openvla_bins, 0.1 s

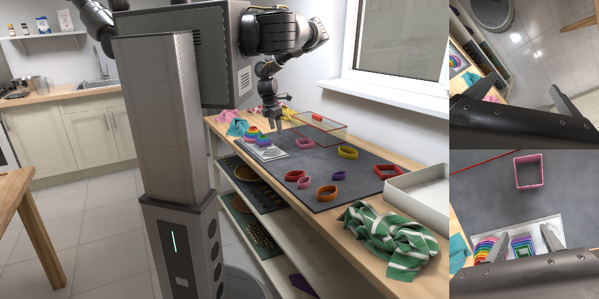R 243 -97 1342, 26 85 45, 31 37 -88, 64. L -448 -451 1325, 8 91 40, -92 -9 38, 110. Base. Camera 589, -8 -91 -40

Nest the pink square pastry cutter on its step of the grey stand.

147 128 128 128 128 135 190 128 128 128 128 128 128 255 128 128 128
